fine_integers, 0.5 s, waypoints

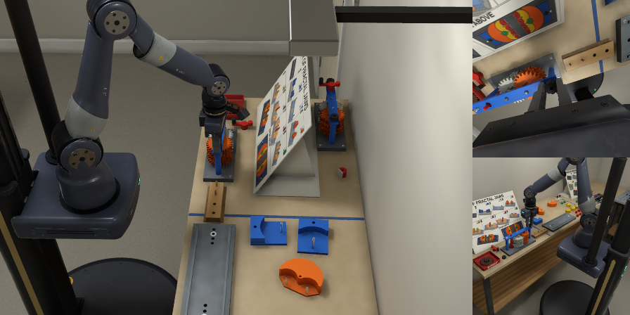R 402 159 926, 0 0 -100, -9 -100 0, 23. Base. Camera 527 -1120 2022, -4 75 -67, 100 4 -2
40209,15861,92636,-31374,1376,-14,2280,0,0,0

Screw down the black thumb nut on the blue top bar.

40217,15836,92690,-25386,18519,-6,1724,16,1,0
